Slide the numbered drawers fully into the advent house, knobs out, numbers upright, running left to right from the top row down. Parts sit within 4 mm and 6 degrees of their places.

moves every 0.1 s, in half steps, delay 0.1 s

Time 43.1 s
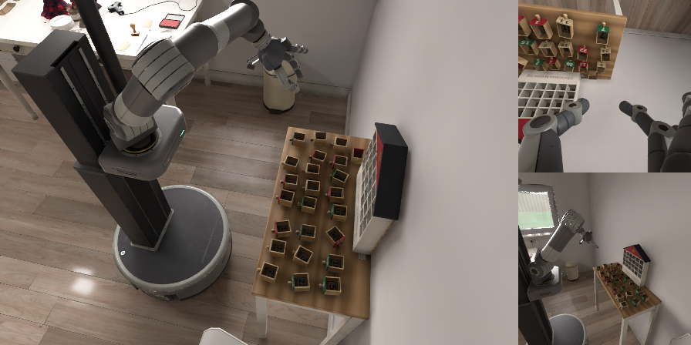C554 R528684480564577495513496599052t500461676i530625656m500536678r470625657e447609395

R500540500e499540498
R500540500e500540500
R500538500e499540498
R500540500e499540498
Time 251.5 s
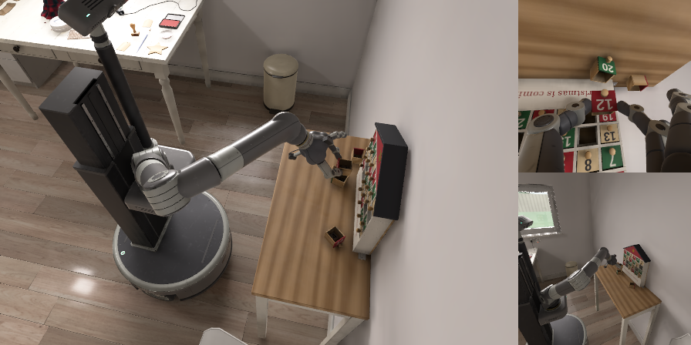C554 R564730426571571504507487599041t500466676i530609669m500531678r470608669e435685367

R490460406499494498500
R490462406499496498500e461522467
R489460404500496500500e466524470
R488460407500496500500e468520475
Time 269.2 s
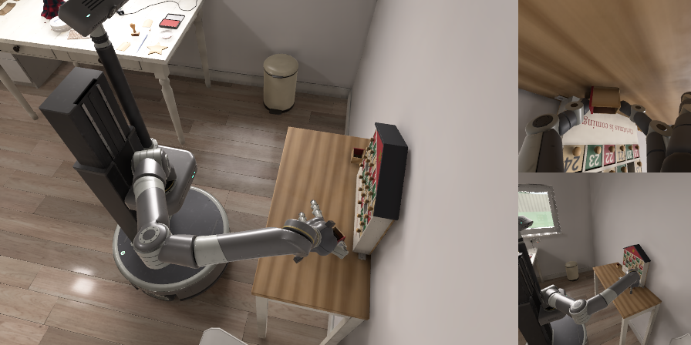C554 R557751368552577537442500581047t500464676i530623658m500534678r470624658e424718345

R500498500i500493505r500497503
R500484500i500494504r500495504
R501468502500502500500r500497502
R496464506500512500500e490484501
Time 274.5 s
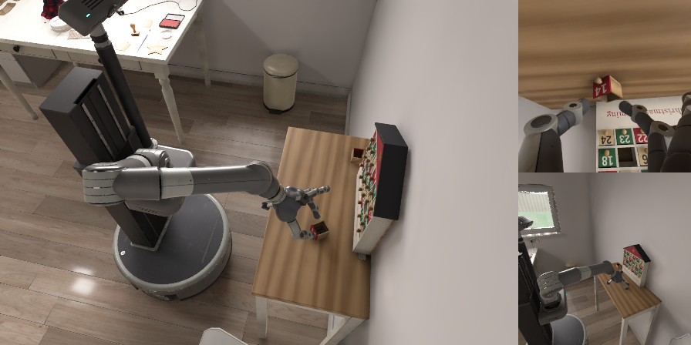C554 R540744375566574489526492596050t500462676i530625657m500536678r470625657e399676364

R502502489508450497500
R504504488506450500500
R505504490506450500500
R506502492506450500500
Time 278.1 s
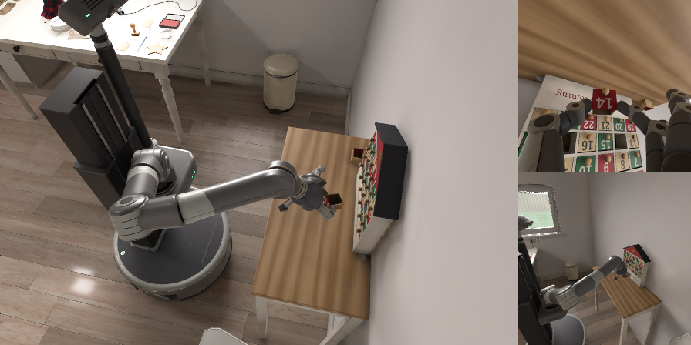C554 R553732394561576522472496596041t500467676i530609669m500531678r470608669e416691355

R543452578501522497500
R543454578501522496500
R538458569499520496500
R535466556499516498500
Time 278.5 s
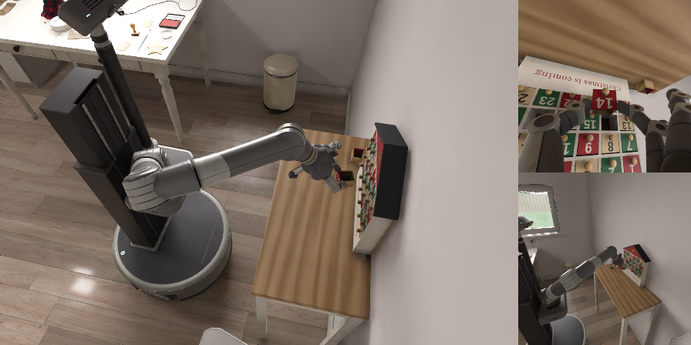C554 R563722411565575511488496599041t500467676i530609669m500531678r470608669e426678369

R532478531499510498500
R527490511
R515498501
hold
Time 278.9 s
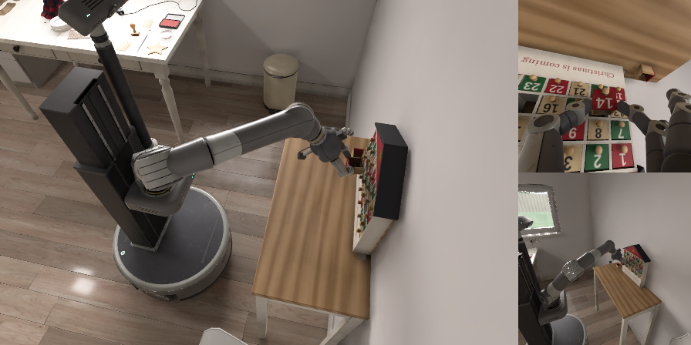C554 R570717420566575505497496600041t500467676i530609669m500531678r470608669e433673379

R500500500
hold
hold
R504500499
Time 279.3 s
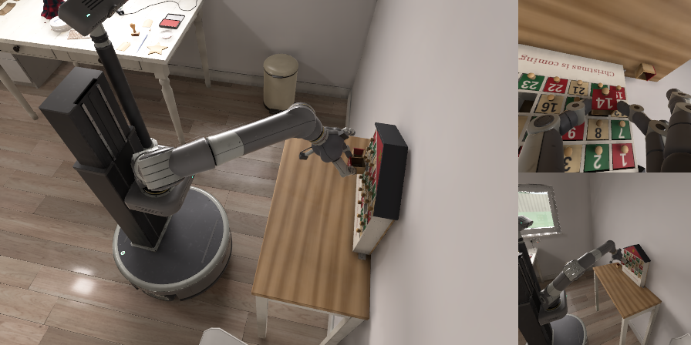C554 R571717420567574505496496600041t500467676i530609669m500531678r470608669e434673379

R509500497
R512500492
R515500488501502502500e516512496
R520500495501510502500
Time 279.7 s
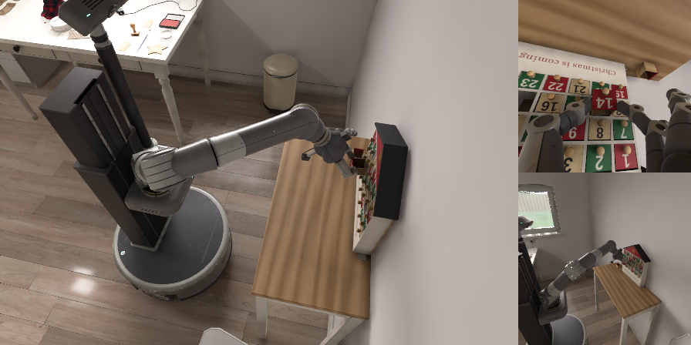C554 R573717418567574505497496600041t500467676i530609669m500531678r470608669e435674379

R527500503500516500500
R527500505499516498500
R527500499499514498500
R519500500
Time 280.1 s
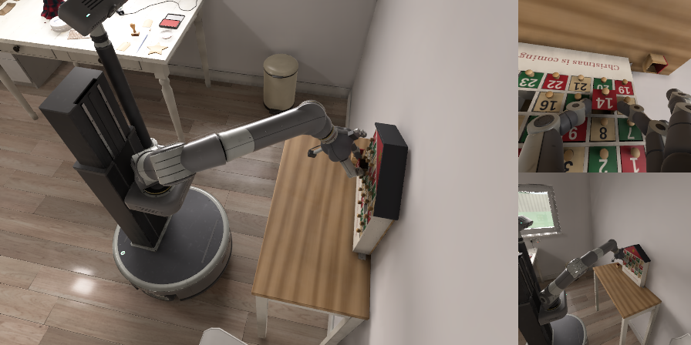C554 R579717418566575498507496600041t500467676i530609669m500531678r470608669e440674383

hold
R500500500
hold
Rt500503500m500496500
Rt500501500m500499500
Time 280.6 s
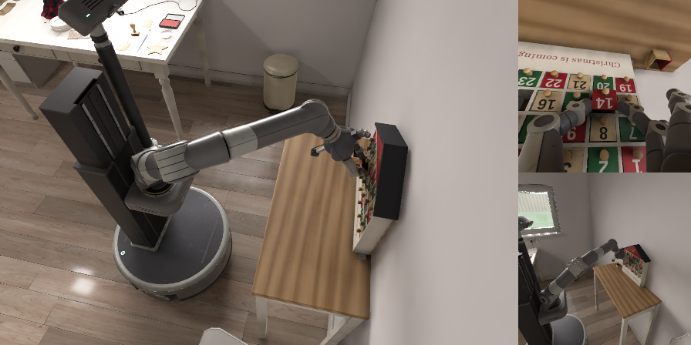C554 R580717418567575497509496600041t500467676i530609669m500531678r470608669e442674385

Rt500499500m500501500
Rt500498500m500502500
Rt500496500m500503500
hold
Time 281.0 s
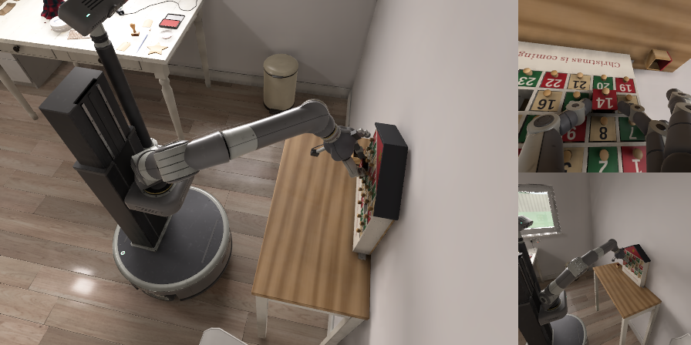C554 R580717418567574497509496600043t500466676i530609669m500532678r470608669e442674385

Rt500497500
Rt500497500
R499500498
hold
R497500499t500498500
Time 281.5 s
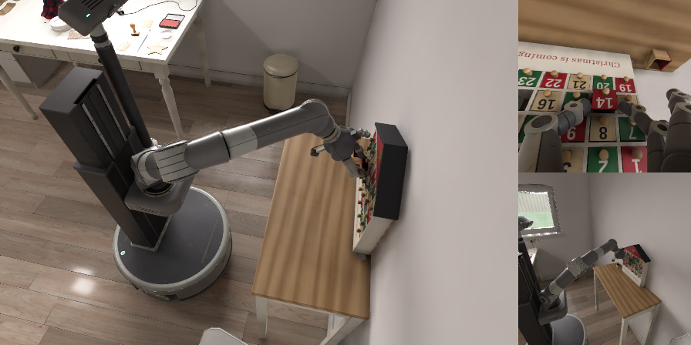C554 R580717418567574497509496600049t500463676i530609669m500535678r470608669e442674385

R485502501499494503500
R474502503497490503500t500499500i500506496m500501500r500506496
R465500510495488504500t500501500i500511492r500511492
R467500520495486504500t500501500i500512491r500512492
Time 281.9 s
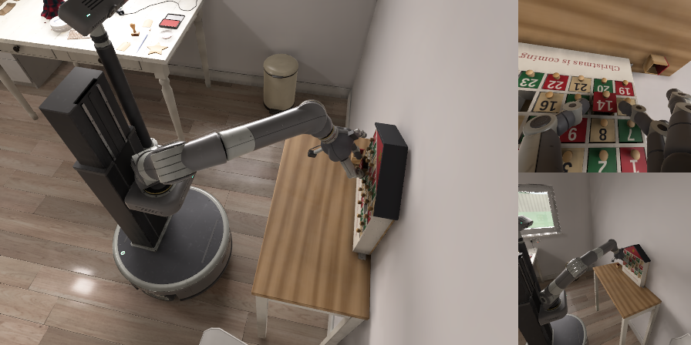C554 R577717418566575498505497600050t500461676i530610669m500535678r470609669e440673384

R486500537i500510492m500501500r500510493
R504502545499498503500r500506495e519500517
R522500532i500504497r500503497
R532500507i500502498r500502498
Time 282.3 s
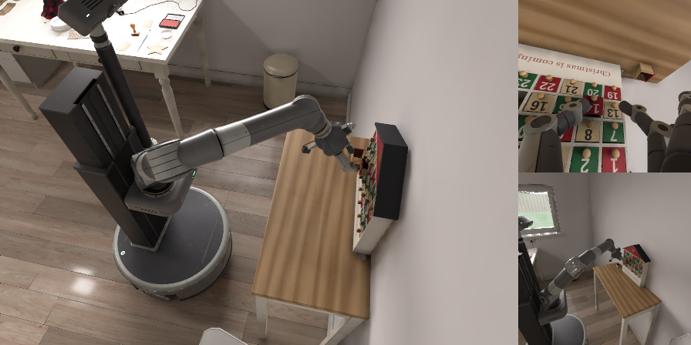C554 R573718426564576501499500600051t500462676i530622659m500536678r470623659e439672385

R534502494r500503497
R531502493
R518502498r500505496
Rr500503497
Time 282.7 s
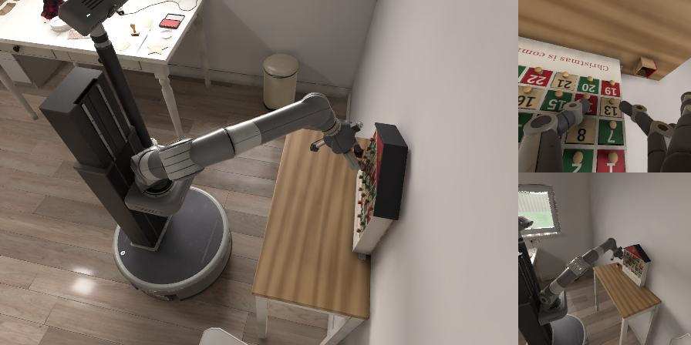C554 R581718426564577501499500600051t500462676i530624657m500536678r470620661e446675387

Rr500505496
Rr500502498
Rt500499501
R491500503
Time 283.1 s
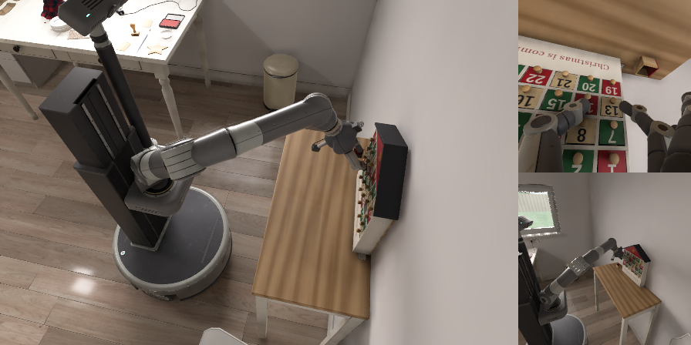C554 R581718426564577500500500600050t500462676i530624657m500536678r470624657e446675388

R480502509
R478510523
R486520537501500502500
R496534554500502506500
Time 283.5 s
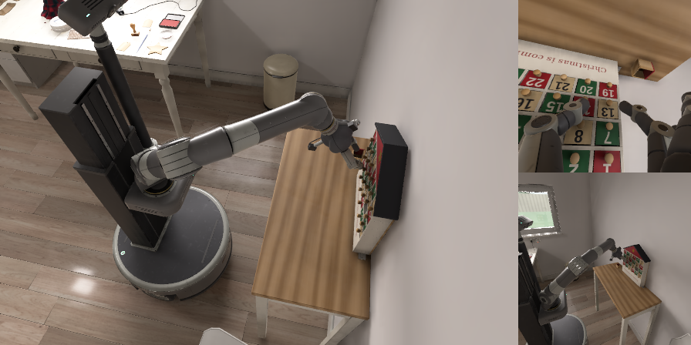C554 R578719429564577500499500600051t500461676i530624657m500536678r470625657e444673388

R506542570499504509500e541508536
R516546579499504509500e553516542
R522548579501504508500e557520547
R531546576500504506500e561526552
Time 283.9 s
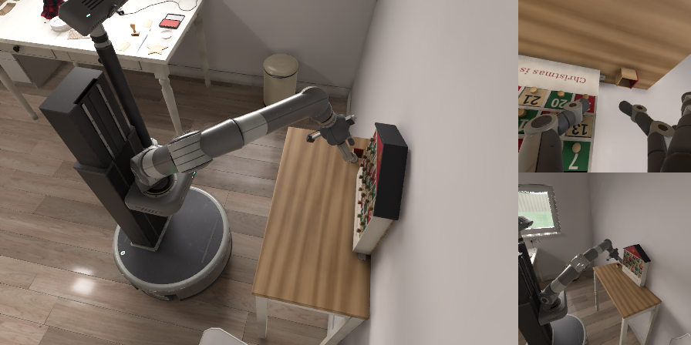C554 R579728443560580499502500600051t500461676i530624657m500536678r470625657e452674395

R539546573500504506500e565534555
R541544568500502506500e563538558
R541540562500502506500e557540558
R531528546501502504500
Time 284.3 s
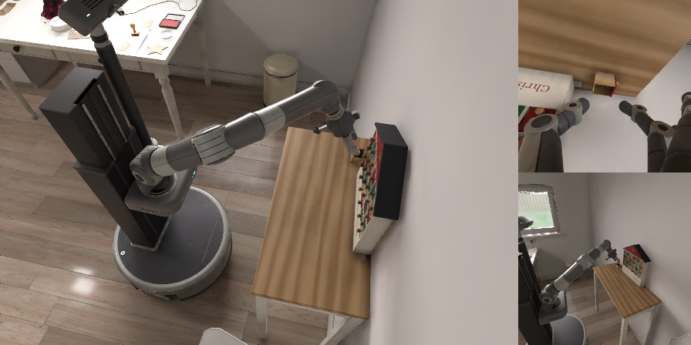C554 R587738459555584497504500600051t500461676i530624657m500536678r470625657e466682408

R520518527501502502500
R510506509
hold
hold
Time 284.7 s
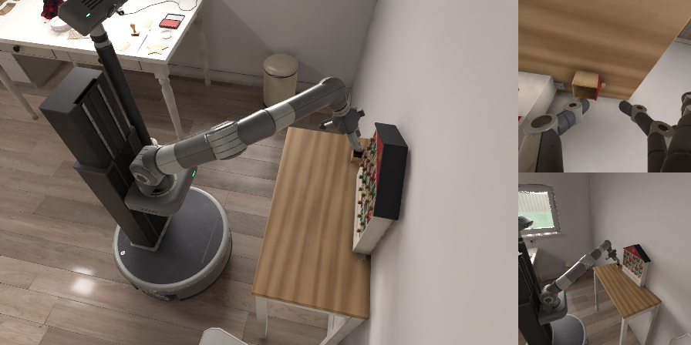C554 R592743467552585497506500600051t500461676i530624657m500536678r470625657e473687415

hold
hold
hold
R499514498
R497528499
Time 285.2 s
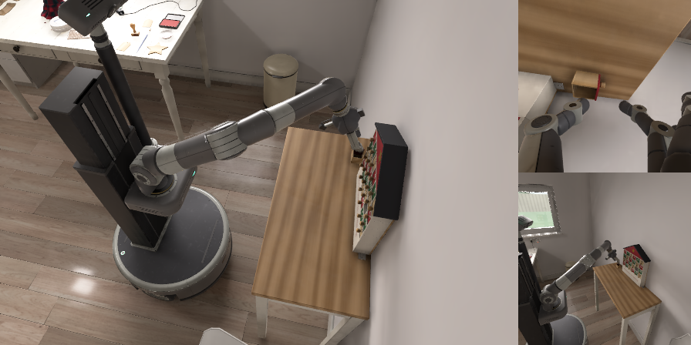C554 R592743466553585497506500600051t500461676i530624657m500536678r470625657e472687415

R495530498
R487522498
R469514503
R452504509
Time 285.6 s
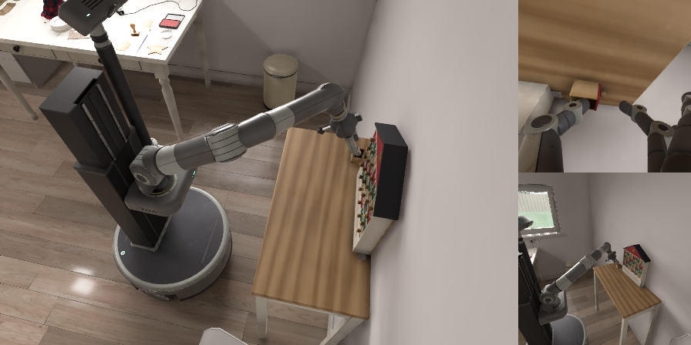C554 R590749466553585497506500600051t500461676i530624657m500536678r470625657e472687413

R445498511e472476480
R446498511e474478482
R448502510
R446500511
